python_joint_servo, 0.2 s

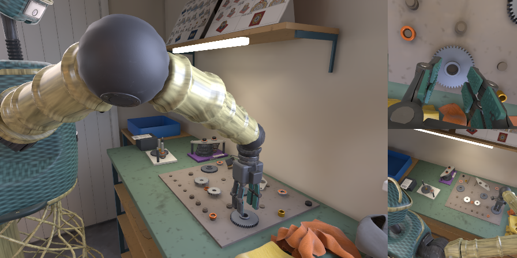R joints 131 61 30 107 -76 -64 -56, 677 -461 70, 0 1 -100, 100 -3 0, 46. Torso joints 644. Base. Camera 236 -998 499, 42 87 -26, 90 -43 0
arm.servo_j([2.295, 1.062, 0.518, 1.866, -1.335, -1.110, -0.975])
arm.gripper.move(0.046)
torso.move(0.644)
base.move(0.000, 0.000, 0.000)

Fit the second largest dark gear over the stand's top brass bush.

arm.servo_j([2.268, 1.054, 0.509, 1.864, -1.348, -1.075, -0.969])
